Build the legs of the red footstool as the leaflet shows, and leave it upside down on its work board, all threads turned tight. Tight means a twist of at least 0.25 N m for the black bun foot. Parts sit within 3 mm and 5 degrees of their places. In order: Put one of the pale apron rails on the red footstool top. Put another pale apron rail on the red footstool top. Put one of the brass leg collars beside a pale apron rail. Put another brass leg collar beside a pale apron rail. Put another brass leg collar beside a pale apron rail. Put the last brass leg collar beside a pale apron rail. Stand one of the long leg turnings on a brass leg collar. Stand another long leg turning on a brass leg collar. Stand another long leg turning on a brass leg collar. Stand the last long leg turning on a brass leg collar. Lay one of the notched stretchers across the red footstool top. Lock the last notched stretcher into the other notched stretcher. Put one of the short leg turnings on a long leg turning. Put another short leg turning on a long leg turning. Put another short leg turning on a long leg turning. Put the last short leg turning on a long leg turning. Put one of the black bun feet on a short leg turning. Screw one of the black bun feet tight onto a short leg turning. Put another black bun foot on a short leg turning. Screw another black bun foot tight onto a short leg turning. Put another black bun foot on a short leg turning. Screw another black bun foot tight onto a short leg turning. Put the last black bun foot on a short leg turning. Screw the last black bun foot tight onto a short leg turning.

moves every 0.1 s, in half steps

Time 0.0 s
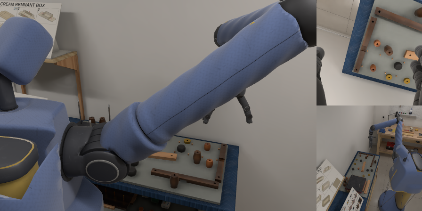C525 R573624492500600500400500504152t500408677i515590678m485590678e570512383

R496496497
hold
hold
R497498499
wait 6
R498494496
R498486496e504494500
R497474499e505482502
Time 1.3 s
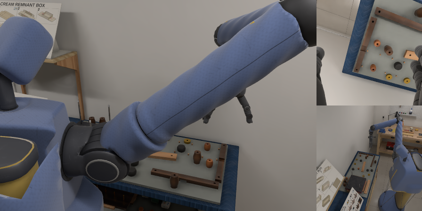C525 R573623492500600500400500504152t500408677i515590678m485590678e570511383

R497464499e506472504
R496458497e504466503
R496450497e500460500
R496448497e500460500
R497452499e503464501
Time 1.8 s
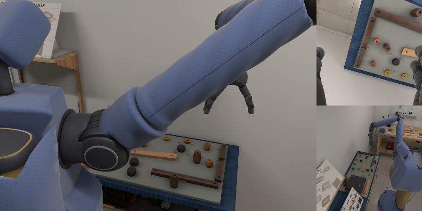C525 R573613492500600500400500504152t500408677i515590678m485590678e569500383

R497456499e504466503
R499460498e505468502
R498458496e505466502
R496456497e504464503
R496458497e504464503
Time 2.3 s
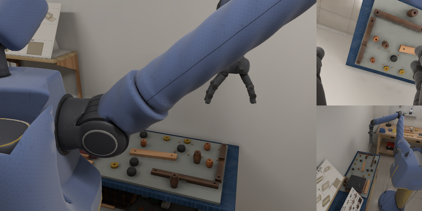C525 R573600492500600500400500504152t500408677i515590678m485590678e569489383

R496458497e504464503
R497458499e505466502
R497458499e505466502
R496460497e505466502
R496456497e505464502
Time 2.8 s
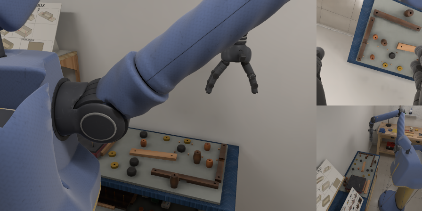C525 R573590492500600500400500504152t500408677i515590678m485590678e569478383

R496456497e505464502
R496456497e505464502
R496456497e504464503
R497458499e504466503
R497460499e505468502
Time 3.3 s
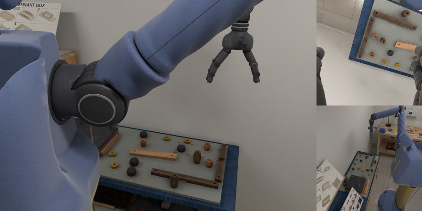C525 R573578492500600500400500504152t500408677i515590678m485590678e569467383

R496462497e505468502
R496468497e508470503
R496480497e511480504
R498490496
hold
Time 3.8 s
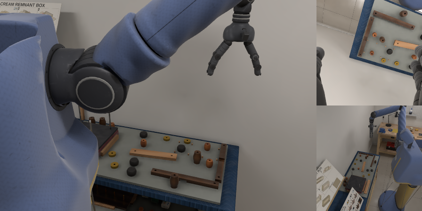C525 R573572492500600500400500504152t500408677i515590678m485590678e570460383

hold
hold
hold
hold
B499507492
B497521478
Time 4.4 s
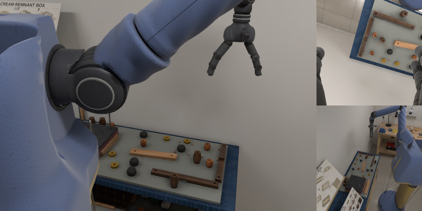C525 R573572491500600500400500505152t500408677i515590678m485590678e569460382

B496536464
R483486493 B496547454
B496553446
B495553446
B495548451
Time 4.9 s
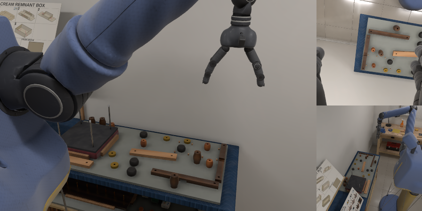C525 R562571458501600501403501523152t500408677i515590678m485590678e541459352

B496539461
B497525475
B499510490
hold
hold
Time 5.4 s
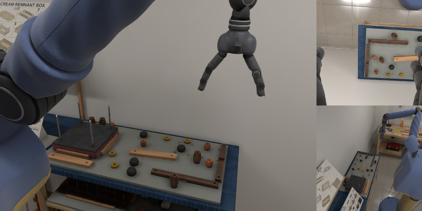C525 R559572445500600501405500531152t500408677i515590678m485590678e527460341

hold
hold
hold
hold
hold
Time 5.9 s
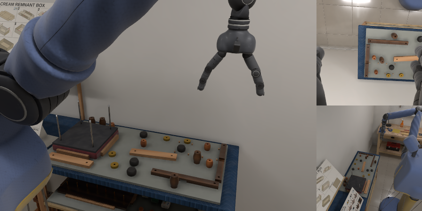C525 R557571445501600500405500530152t500408677i515590678m485590678e527460341

hold
hold
R494498500t500505500i500495500m500495500
R491498502t500512500i500488500m500488500
Rt500511500i500489500m500489500
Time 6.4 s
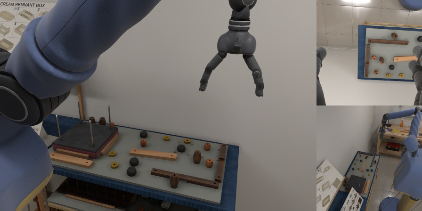C525 R558572446500600500405500530147t500414677i515584679m485584679e527460342

Rt500510499i500490499m500490499
Rt500507499i500490499m500490499
Rt500506500i500489500m500489500
Rt500506500i500488500m500488500
Rt500507500i500488500m500488500
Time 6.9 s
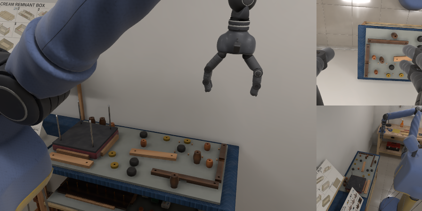C525 R558572446500600500405500530116t500427677i515566678m485566678e527460342

R495496497t500508500i500488500m500488500
R492494497t500508500i500488500m500488500
Rt500508500i500488500m500488500
Rt500509500i500488500m500488500
R496496498t500509500i500488500m500488500
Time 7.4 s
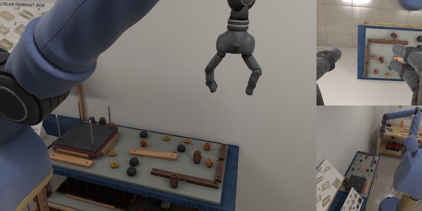C525 R557572446500600500405500530085t500440677i515547678m485547678e527460341

Rt500510500i500495500m500495500
Rt500510500i500495500m500495500
Rt500512500i500496500m500496500
Rt500512500
Rt500508499i500492499m500492499
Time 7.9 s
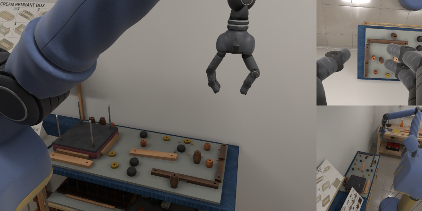C525 R557572446500600500405500530062t500455677i515539678m485539678e527460341

Rt500504500i500499500m500499500
R497498497
R499500496500502500500
R500502494501504502500
R500504494501506502500
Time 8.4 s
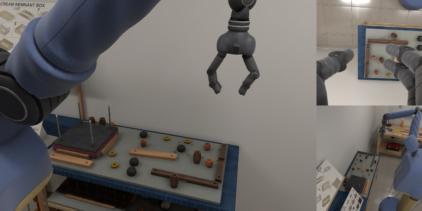C525 R558572445500600501405500532054t500461677i515537678m485537678e527461341

R501506492501506502500
R502508490503506500500
R504510489504508502500
R504512489503510503500
R504514489503512503500
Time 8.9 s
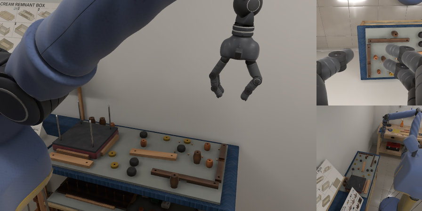C525 R559576443498600503408497539054t500461677i515537678m485537678e529465337

R504516489503512503500
R504518486502512506500e520536480
R504522486502514506500e521540479
R504526489504514505500e521540482
R504526489504514505500e520542480
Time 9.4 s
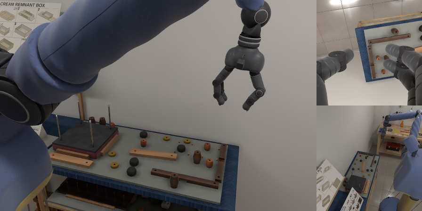C525 R561582440493600507414491550054t500461677i515537678m485537678e533474331

R501528489502516506500e523544480
R501530492502516506500e522546483
R499536493502516506500e522550483
R499538493502518509500e522552483
R498538494502518509500e524554485
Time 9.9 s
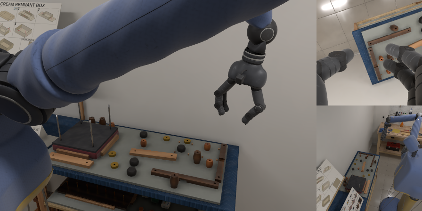C525 R562591438489599511422485561054t500461677i515537678m485537678e539486325

R496540498502518509500e525556486
R493544501502518509500e525560489
R490546504502518509500e525562492
R487546506501518510500e524562495
R487546509501518510500e524564497
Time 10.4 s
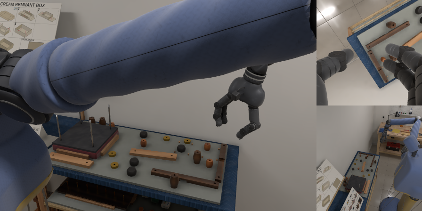C525 R561606439481597516438476575054t500461677i515537678m485537678e545502322

R482548513501516510500e524562503
R480550517499516511500e525562507
R477550520498516510500e526566512
R476550524498516510500e525566513
R471548528499516511500e523564517
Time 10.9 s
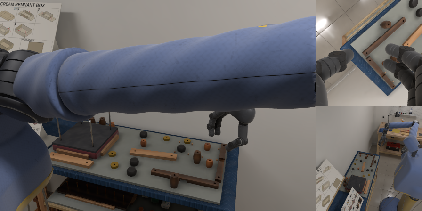C525 R556620444473595518454471584054t500461677i515537678m485537678e552520324

R468546530496516511500e524562522
R466546534496514511500e524560527
R463546537496514511500e522560531
R463544540495514510500e522556534
R462540541497512508500e518552540
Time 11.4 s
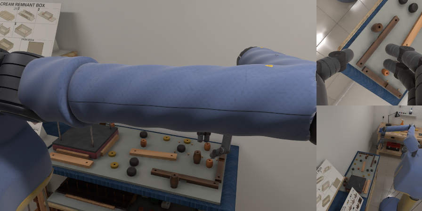C525 R547634455465592519470470590054t500461677i515537678m485537678e559537332

R457538542495510507500e520554541
R457534545494510508500e521548545
R454534548494510508500e519544552
R453532546492510507500
R453526549493510504500
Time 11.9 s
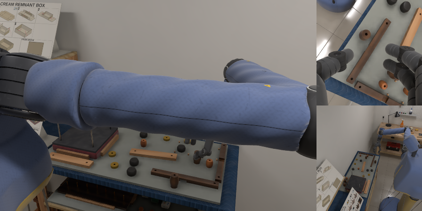C525 R536645468460590517481474595054t500461677i515537678m485537678e564550346

R453524549493510504500
R451522548493508504500
R454518548493506504500
R454516548493506501500e511514565
R456514546492508499500e510494566
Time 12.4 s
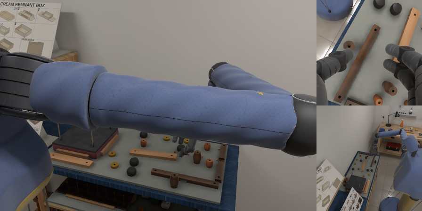C525 R524651481458590513488480597054t500461677i515537678m485537678e567560362

R450512552490508498500e509492577
R443514560489510496500e509500593
R443510563488510495500e506498595
R452506555490508495500e504494584
R462502541493506495500e501492565
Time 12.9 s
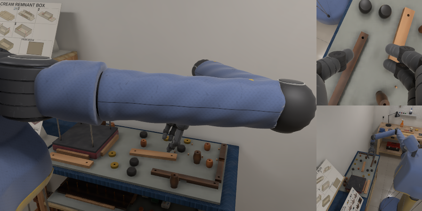C525 R513655495461592508495489599054t500461677i515537678m485537678e568559383

R466498535492506494500e498492565
R469496532493506492500e498486565
R471496533495506491500e496484559
R475496532495506491500e496484559
R477494531495506491500e496480556
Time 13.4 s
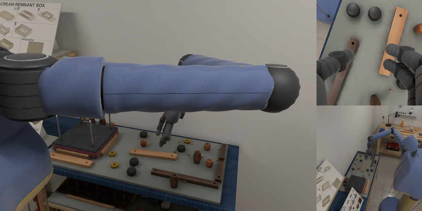C525 R505655504468595504501496600054t500461677i515537678m485537678e567555401

R480492528495506491500e496478554
R483490526495504491500e492474552
R484490524496504490500e489474549
R487490522495506488500e492474546
R490488522498506489500e490472540
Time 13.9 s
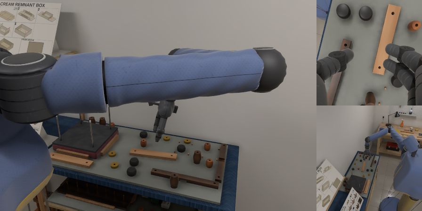C525 R501654512476597501506500600054t500461677i515537678m485537678e565547415

R493486522498506489500e489468539
R494488518496506490500e489472536
R494486518496506490500e489472536
R496488517498506489500e489470533
R497488515499506490500e490476528
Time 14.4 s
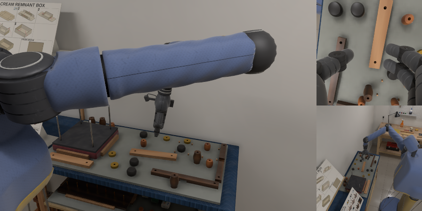C525 R501651518486599500512502599054t500461677i515537678m485537678e561538426

R498486513499504490500e490478525
R501486510499504490500e490476522
R501486510501504492500e489476520
R501486510499504493500e490478519
R499488508499504493500e490482519
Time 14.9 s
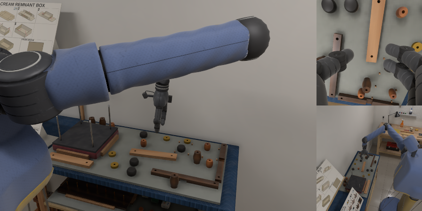C525 R502648521494600500516501599054t500461677i515537678m485537678e558531432

R501490507499504493500e493486514
R500490506500504494500e494488511
R500490506500502494500e494488511
R500490503500502494500e494490511
R500492503e497494505
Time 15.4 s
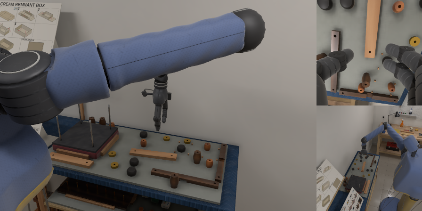C525 R503646523498600500519501598054t500461677i515537678m485537678e556527436

hold
R497496500500500497500
hold
hold
R496500498
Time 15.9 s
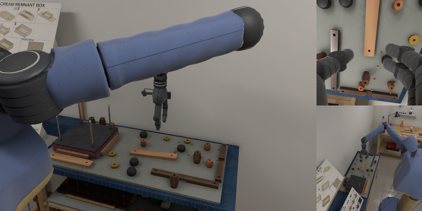C525 R503646524500600500520500598054t500461677i515537678m485537678e555526437

R489512502
R478530506500502500500
R470556508e492530531
R467578510e492538533
R474588507e494546529
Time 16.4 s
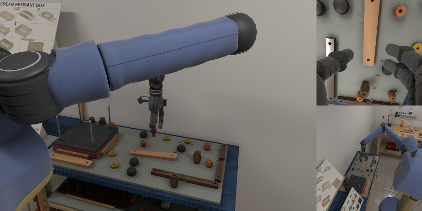C525 R497658526500600499520500598054t500461677i515537678m485537678e553531444

R486586502e497548521
R492564499503500500500e501540510
R496542498e501528504
R497518497
R497502497
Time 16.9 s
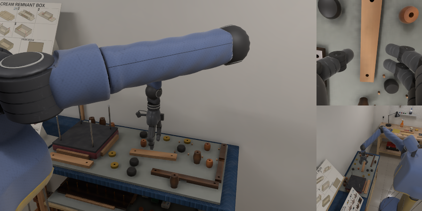C525 R496674526500600500521500598054t500461677i515537678m485537678e552540448

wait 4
R499498498
hold
hold
R499496498
hold
hold
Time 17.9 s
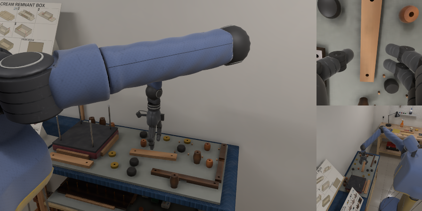C525 R496674526500600500521500598054t500461677i515537678m485537678e552540448

R497510500
R499526498
R497540497
R497548500
R497548500e495526512
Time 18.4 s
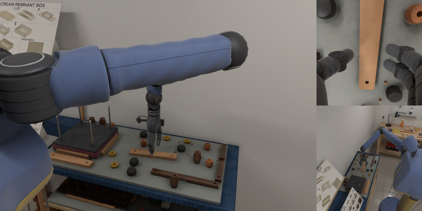C525 R496683526500600500521500598054t500461677i515537678m485537678e551545450

R497538497t500504500i500496500m500496500
R496526498t500512500i500488500m500488500
R497516497t500512500i500488500m500488500
Rt500506499i500496499m500496499
R499500498t500512496i500492497m500492497
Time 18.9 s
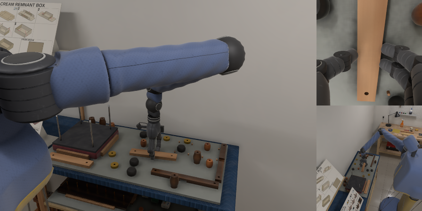C525 R496690526500600500521500598039t500469677i515530678m485530678e551549451

Rt500520492i500486495m500486495
Rt500521492i500484495m500484495
Rt500522492i500482495m500482495
hold
R497494500
R497480500
R497460500
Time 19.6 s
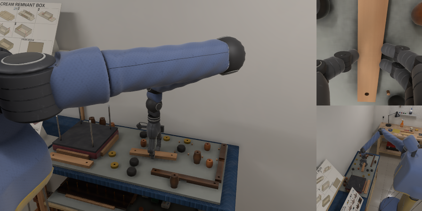C525 R496689526500600500521500598036t500471676i515529678m485529678e551548451

R494432500e507466486
R492410499500498500500e505454485
R486394502498496501500e502448487
R477390504497492500500e499444493
R464392507499486498500e490444506
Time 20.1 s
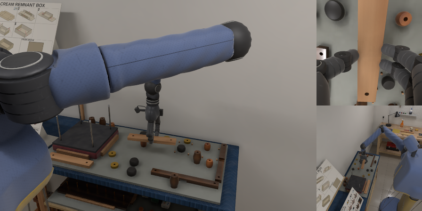C525 R493665527500600501517499598036t500471676i515529678m485529678e552535447

R451396511499480498500e485444513
R435404514497476500500e477446525
R424416516497470500500e469452538
R411428519500464500500e460462551
R402442521500462500500e455466558
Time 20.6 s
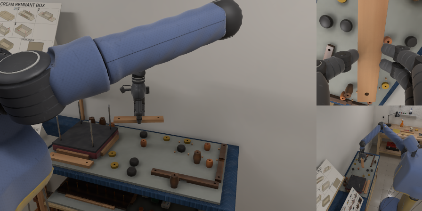C525 R478643530500600501495499600036t500471676i515529678m485529678e544520456

R395458522498460501500e446470566
R392468522498456501500e440474568
R391478523500456500500e437482571
R388486523500456500500e433488572
R388492523500454500500e427490571
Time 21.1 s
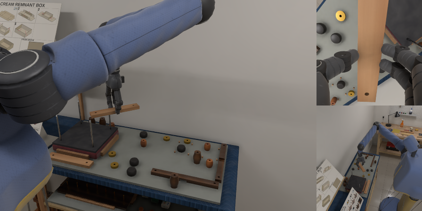C525 R446634538500600500452500588036t500471676i515529678m485529678e526513476

R389494525500454500500e427496569
R389494525501456502500e426498564
R388496523501456502500e421494561
R389494522500456500500e414492559
R391492523500456500500e412492555
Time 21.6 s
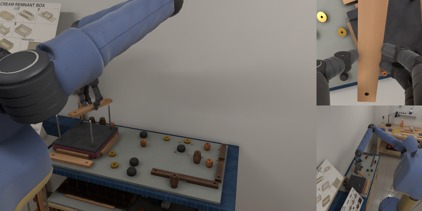C525 R415633545501600500419500559036t500471676i515529678m485529678e502510495

R398494523501460502500e419496547
R409496518501464502500e429498538
R434496512501474502500e449500526
R457494508501484502500
R479496503501492502500
